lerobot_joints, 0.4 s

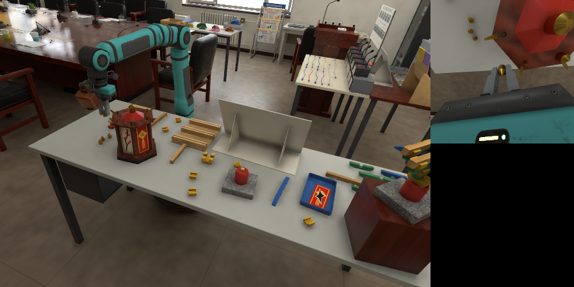R joints 24 2 93 0 85 -15, 624 -257 1005, 0 -1 -100, 17 99 -1, 17. Camera 1557 223 1518, -83 0 -56, -5 100 7
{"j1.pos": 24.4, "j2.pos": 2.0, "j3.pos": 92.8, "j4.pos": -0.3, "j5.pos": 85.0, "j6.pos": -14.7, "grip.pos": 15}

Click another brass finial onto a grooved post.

{"j1.pos": 19.6, "j2.pos": 1.2, "j3.pos": 92.5, "j4.pos": 0.1, "j5.pos": 86.2, "j6.pos": -7.5, "grip.pos": 0}
